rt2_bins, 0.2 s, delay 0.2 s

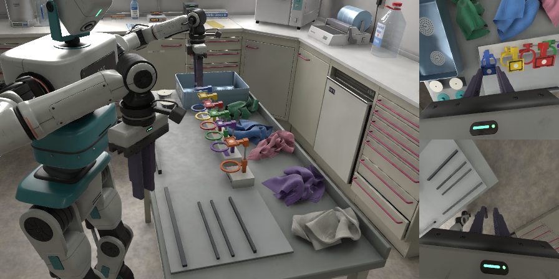R 400 -331 253, 0 0 -100, -31 -95 0, 24. L 315 498 192, 5 2 -100, 45 -89 0, 39. Base. Camera 662 -929 738, -17 85 -49, 98 22 3

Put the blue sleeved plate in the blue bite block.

0 128 128 128 128 128 128 206 128 128 125 128 128 128 183 128 128 128
